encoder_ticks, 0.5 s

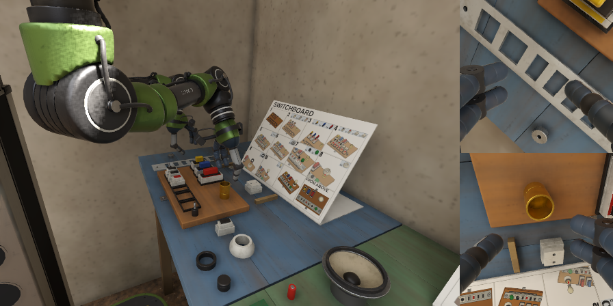R joints -33 -7 103 -32 -108 -57, 396 -79 938, 16 11 -98, 4 99 12, 57, tips 0 -37 145, 12 36 146, -12 36 146. L joints 4 -14 105 9 -105 19, 398 238 907, 39 10 -91, -84 -38 -40, 48, tips 0 33 145, 12 -32 147, -12 -32 146. Torso joints 803. Base. Camera 73 -599 1226, 49 79 -36, 85 -52 3
1668,1972,3215,1678,821,1398,57,0,-37,145,12,36,146,-12,36,146,2098,1892,3238,2150,851,2264,48,0,33,145,12,-32,147,-12,-32,146,803,0,0,2048

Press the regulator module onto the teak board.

1780,2008,3094,1595,1024,1054,57,0,-38,145,12,36,146,-12,37,146,2132,2101,3012,2388,803,2699,48,0,34,146,12,-32,147,-12,-32,147,803,0,0,2048
